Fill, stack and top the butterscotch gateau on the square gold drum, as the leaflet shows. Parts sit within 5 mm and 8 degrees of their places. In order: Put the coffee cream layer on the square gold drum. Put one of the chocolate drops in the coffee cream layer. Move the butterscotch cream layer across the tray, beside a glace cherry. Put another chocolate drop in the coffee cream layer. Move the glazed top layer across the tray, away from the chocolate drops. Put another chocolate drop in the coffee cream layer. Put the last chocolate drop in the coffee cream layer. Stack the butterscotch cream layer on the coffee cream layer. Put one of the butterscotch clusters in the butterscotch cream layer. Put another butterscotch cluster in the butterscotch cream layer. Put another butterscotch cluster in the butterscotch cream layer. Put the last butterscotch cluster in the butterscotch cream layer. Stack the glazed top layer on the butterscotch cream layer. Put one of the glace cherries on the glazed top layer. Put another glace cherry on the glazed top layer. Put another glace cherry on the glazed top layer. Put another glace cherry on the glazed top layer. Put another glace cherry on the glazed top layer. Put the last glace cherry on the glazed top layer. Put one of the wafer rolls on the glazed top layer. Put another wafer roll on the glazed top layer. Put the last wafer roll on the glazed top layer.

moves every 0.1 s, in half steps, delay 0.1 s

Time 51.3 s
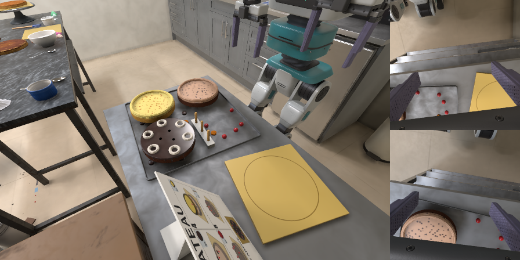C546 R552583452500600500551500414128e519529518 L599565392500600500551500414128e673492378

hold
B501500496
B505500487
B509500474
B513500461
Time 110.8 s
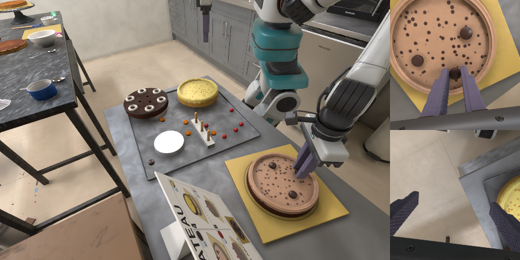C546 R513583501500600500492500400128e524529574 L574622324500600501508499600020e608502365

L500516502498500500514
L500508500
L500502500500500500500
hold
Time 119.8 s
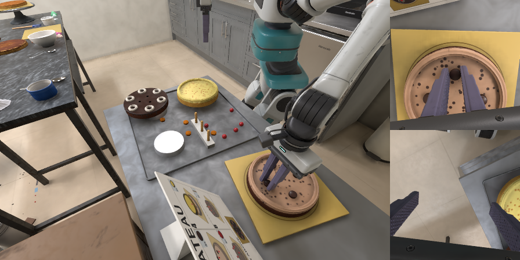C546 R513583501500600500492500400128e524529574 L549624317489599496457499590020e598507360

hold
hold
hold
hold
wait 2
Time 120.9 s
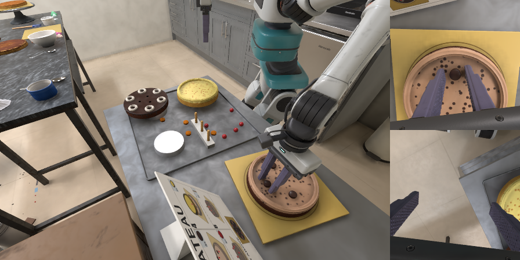C546 R513583501500600500492500400128e524529574 L549622317489599495457499590035e598507360

L484462538e506470515
L469466572500502498500
L460476595501502496500
L456486609503502496500
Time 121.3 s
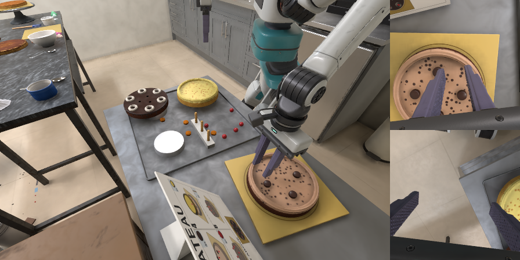C546 R513583501500600500492500400128e524529574 L542615335491600495458501591042e597498364

L453492614503502496500
L453492614503502496500
L453492614503502496500
L453490614502502498500
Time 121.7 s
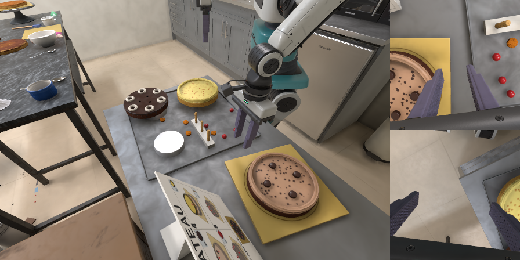C546 R513583501500600500492500400128e524529574 L533613357494600496459501591042e587490369

L453490614504502499500
L453490613505502497500
L451492612503502496500
L451492614503502496500
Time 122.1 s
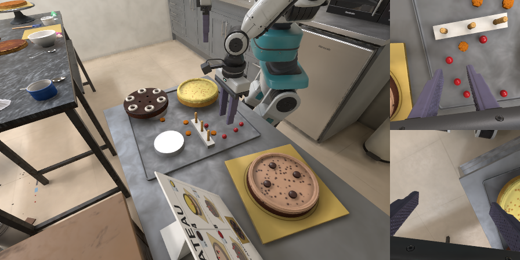C546 R513583501500600500492500400128e524529574 L523611383497600497461501592042e573487374

L453492614505502497500e438516507
L453490613504502499500e441524504
L454490607e438524509
L458490595504502499500e439524513
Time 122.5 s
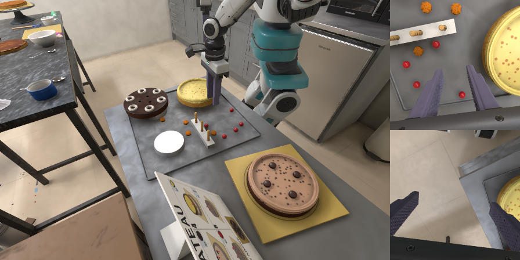C546 R513583501500600500492500400128e524529574 L513609408499600498463501593042e557490377

L468494570e456524508
L480496542e475516506
L489496519e490506503
L495498505502500500500
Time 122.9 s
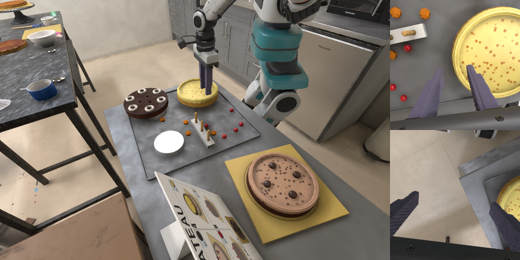C546 R513583501500600500492500400128e524529574 L508608419500600500464500593042e550493379

hold
hold
hold
hold
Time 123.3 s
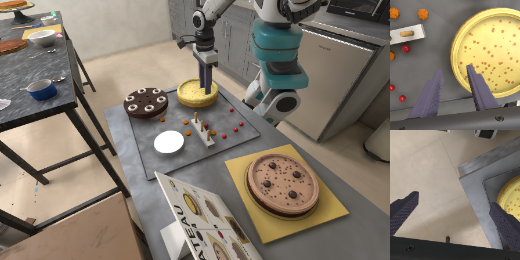C546 R513583501500600500492500400128e524529574 L508608419500600500464500593042e550493379

L498510498e496508497
L498520498e491520493
L498530498e488528488
L498536498e483526493
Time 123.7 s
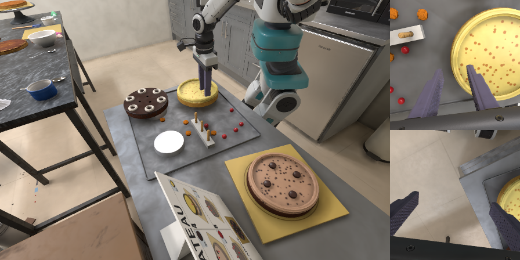C546 R513583501500600500492500400128e524529574 L508612419500600500464500593042e549497378

L498534500
L498530500
L498524500
L500518498
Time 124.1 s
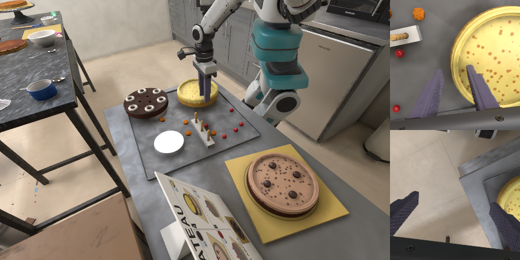C546 R513583501500600500492500400128e524529574 L507619419500600500464500593042e544500378

L500510500
L500504500
hold
L502500500500500500460
L502500500500500500460
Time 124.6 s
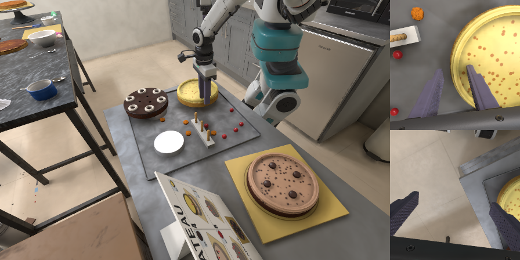C546 R513583501500600500492500400128e524529574 L507621418500600500464500593042e544501379

L500500500500500500460
hold
hold
L500500500500500500479
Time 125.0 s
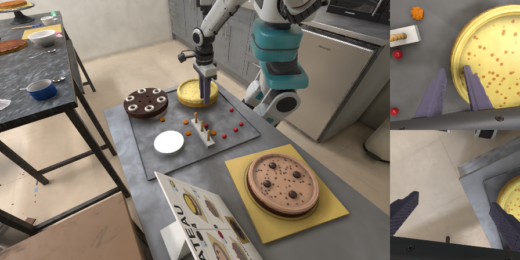C546 R513583501500600500492500400128e524529574 L508621418500600500464500593011e544501379

hold
hold
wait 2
L500486500
L500470500
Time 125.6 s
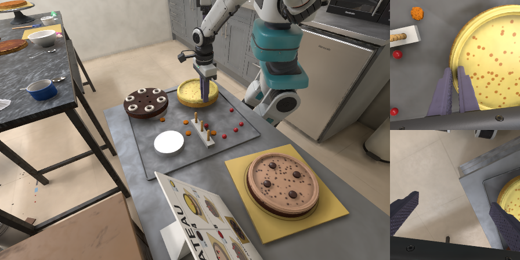C546 R513583501500600500492500400128e524529574 L508620418501600500464501593010e544500379

L500462502502500502500
L500464502
L500478502
hold
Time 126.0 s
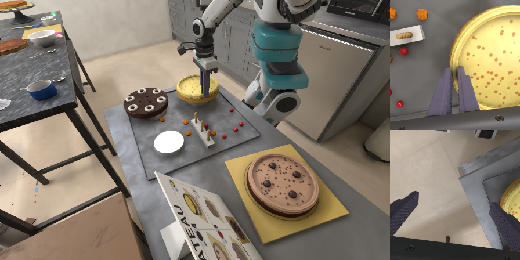C546 R513583501500600500492500400128e524529574 L508613418500600499464500593010e548497378

hold
hold
L510496489504500503500
L524496475
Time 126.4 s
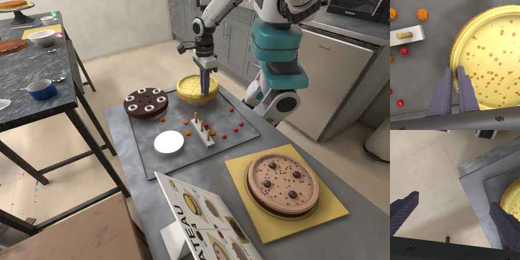C546 R513583502500600500492500400128e524529574 L509613417500600500464500593010e550497376

L541496453
L556496433
L561496424
L562496422e595496475
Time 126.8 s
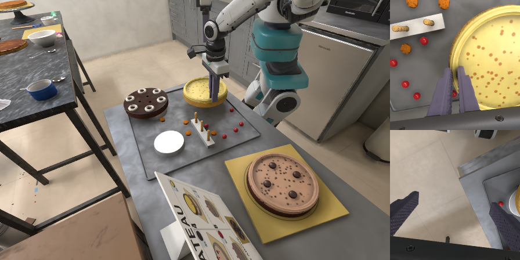C546 R513583501500600500492500400128e524529574 L521613402499600501464498593010e568501365

L560496418e583472500
L557494413
L554494409500498500500
L552494406
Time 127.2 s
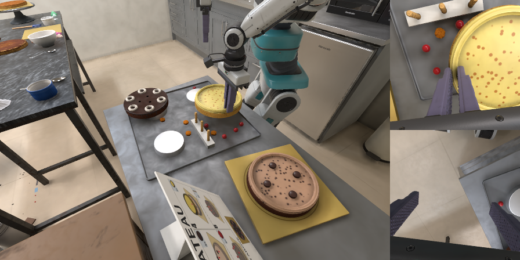C546 R513583501500600500492500400128e524529574 L534612382499600501463498593010e586494366

L550494406
L548494406
L546494406
L546494408
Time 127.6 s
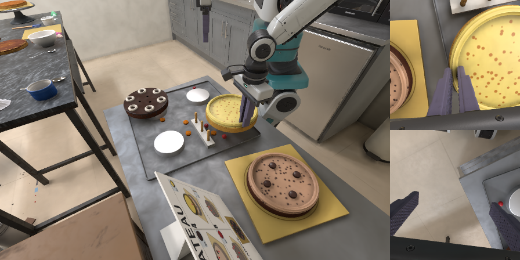C546 R513583501500600500492500400128e524529574 L543611364499600501463498593010e598492368

L544494407
L542494405
L542496405502500500500
L542496407
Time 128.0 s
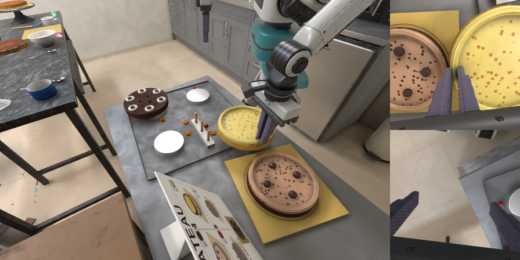C546 R513583501500600500492500400128e524529574 L553611343499600502463498593010e605495368

L540494407
L538494404
L538496404
L538496404
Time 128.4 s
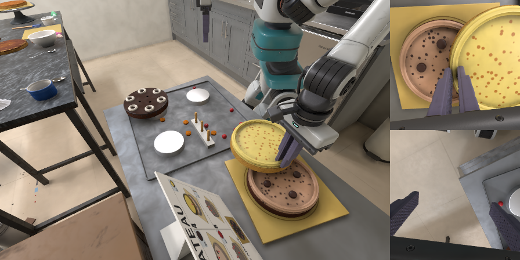C546 R513583501500600500492500400128e524529574 L563610319499600502463498593010e607502364

L537494408
L535494414
L526496435
L516496460
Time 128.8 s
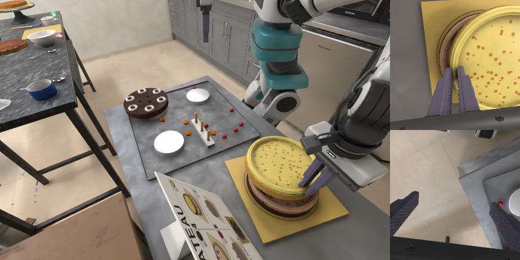C546 R513583501500600500492500400128e524529574 L569610303499600502463498593010e605510360

L507496483
L503496496
hold
hold
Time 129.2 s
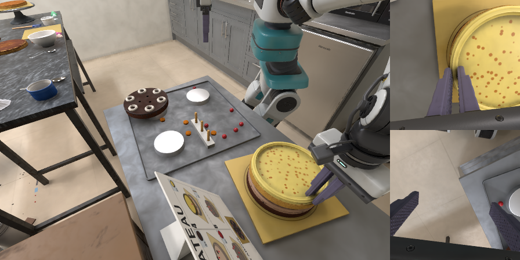C546 R513583501500600500492500400128e524529574 L570610301499600501463499593010e604511360

hold
hold
L500496502
hold
L500496502
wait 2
L500504502
L502512502
L502516502
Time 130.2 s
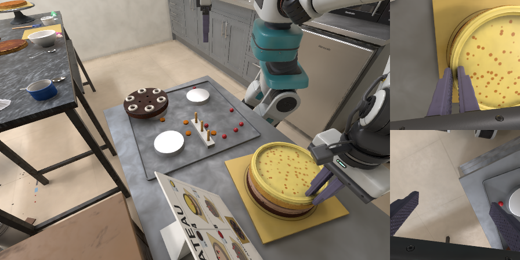C546 R513583501500600500492500400128e524529574 L570611301499600501463499593010e604512359

L500516502502500500500
L500514500
L500510500
hold
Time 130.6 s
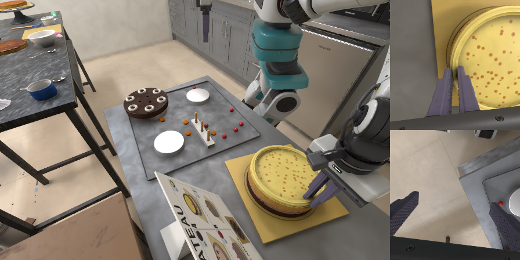C546 R513583501500600500492500400128e524529574 L570615300499600502463498593010e603514358

L500500502
hold
hold
L500500500498500500528
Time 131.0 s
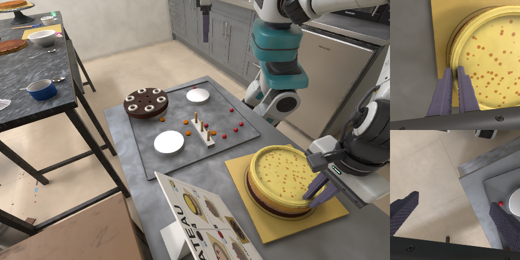C546 R513583501500600500492500400128e524529574 L570615301499600502463498593010e603514358

hold
hold
hold
hold
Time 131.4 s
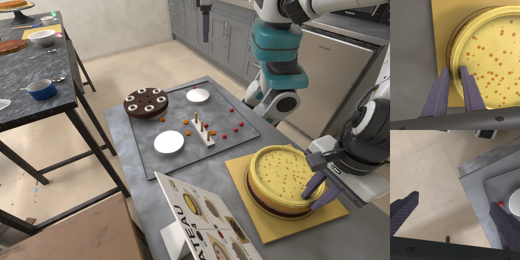C546 R513583501500600500492500400128e524529574 L570615301500600501463499593038e603513359

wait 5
L500502500
hold
hold
hold
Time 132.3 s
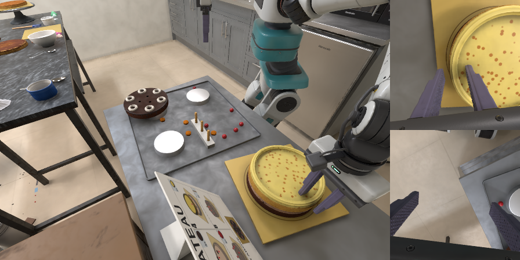C546 R513583501500600500492500400128e524529574 L570615301499600501463499593038e603513359

L500486500
L497472504
L482466528e514476512
L462472555
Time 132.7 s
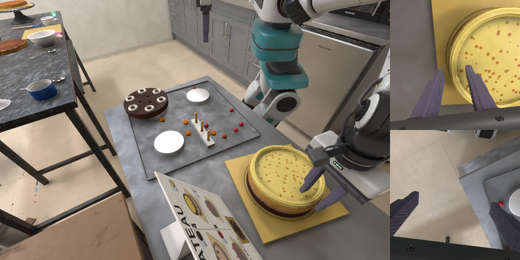C546 R513583501500600500492500400128e524529574 L568610303499600501463499593038e605510360

L444484577500498500500
L435496590
L432502595500498500500
L432504595
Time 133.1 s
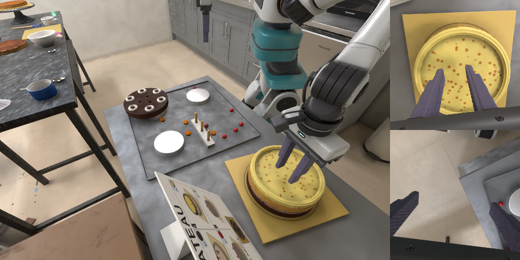C546 R513583501500600500492500400128e524529574 L555608322500600500462500592038e604502364

L434504596502496500500
L434504596e476490501
L432502595502498500500e472498496
L432502595
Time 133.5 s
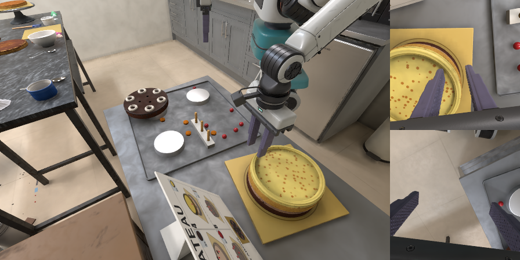C546 R513583501500600500492500400128e524529574 L539609344500600500460500592038e598499364

L434504594502498500500
L432504593502496500500
L432504593
L434510592500498502500
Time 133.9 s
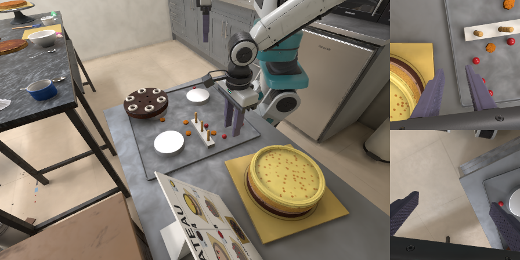C546 R513583501500600500492500400128e524529574 L523610367501600500458500591038e587502362

L444528579
L457544562502498500500
L473544534
L490534511
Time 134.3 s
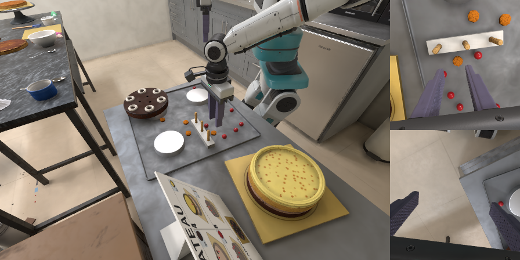C546 R513583501500600500492500400128e524529574 L515618378501600500457500590038e577514358

L498518502
L500506500500500502500
hold
hold
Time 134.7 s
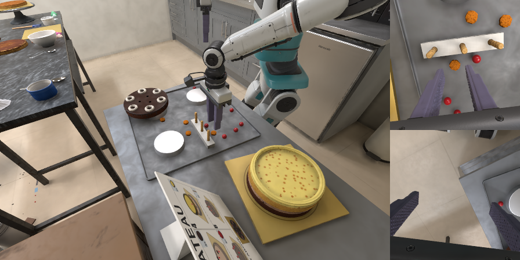C546 R513583501500600500492500400128e524529574 L515620378500600500457500590038e577516357

L500516500
L500534500
L500542498
L498540498500500502500
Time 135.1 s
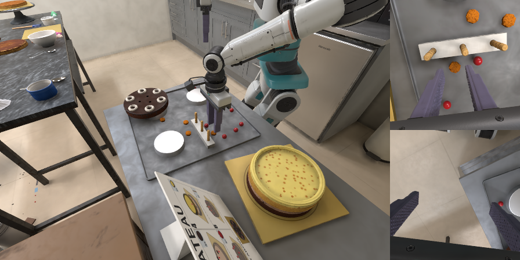C546 R513583501500600500492500400128e524529574 L515626378500600500457500590038e576521356

L500536500
L500528500
L500516500
hold
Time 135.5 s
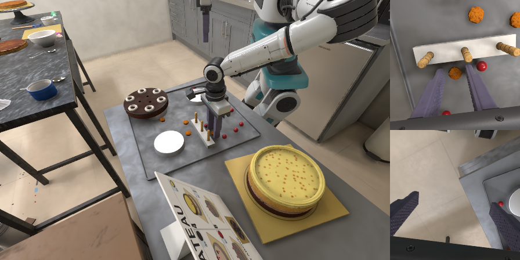C546 R513583501500600500492500400128e524529574 L515632378500600500457500590038e576527355

hold
L500500500500500500480
hold
hold
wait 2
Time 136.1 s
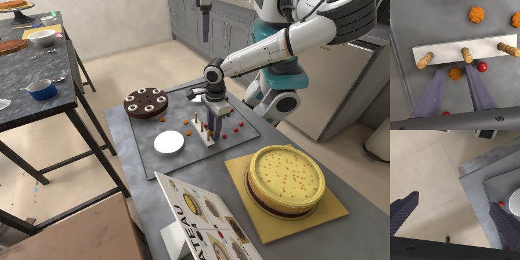C546 R513583501500600500492500400128e524529574 L515633378499600500457500590023e576527355

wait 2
L500498500500500500495
hold
L500500500
hold
